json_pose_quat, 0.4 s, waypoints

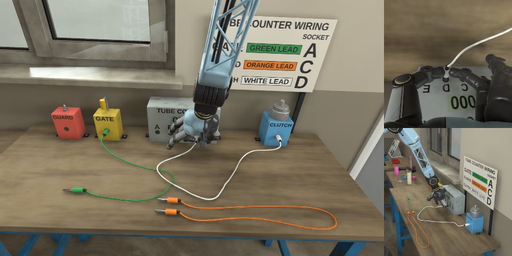R 775 185 851, 26 34 -91, -67 74 8, 7, tips 0 -19 158, 30 93 176, 0 12 160, -30 94 176. Base. Camera 237 -231 1342, 65 53 -54, 65 -76 4
{"arm": {"position": [0.775, 0.185, 0.851], "rotation": [0.184, -0.342, 0.914, 0.115], "gripper": 0.007, "thumb": [0.000, -0.019, 0.158], "index": [0.030, 0.093, 0.176], "middle": [0.000, 0.012, 0.160], "ring": [-0.030, 0.094, 0.176]}, "base": [0.000, 0.000, 0.000]}

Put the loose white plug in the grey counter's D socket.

{"arm": {"position": [0.782, 0.189, 0.851], "rotation": [0.183, -0.352, 0.910, 0.119], "gripper": 0.000, "thumb": [0.000, -0.010, 0.153], "index": [0.030, 0.094, 0.176], "middle": [0.000, -0.002, 0.152], "ring": [-0.030, 0.095, 0.176]}}
